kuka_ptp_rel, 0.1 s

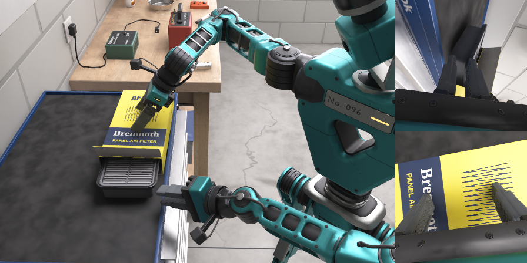R joints 86 110 -84 134 -119 79 72, 322 -496 78, 39 -39 -83, -71 -71 0, 94. L joints 79 5 -100 90 18 -17 -25, 444 -240 45, 30 -90 -32, 12 -30 95, 19. Torso joints 229. Camera 823 258 698, -55 -57 -60, -72 69 0

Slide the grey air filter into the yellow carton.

L: PTP_REL {A1 2.12, A2 -1.17, A3 -2.83, A4 -4.69, A5 1.49, A6 7.14, A7 0.32}
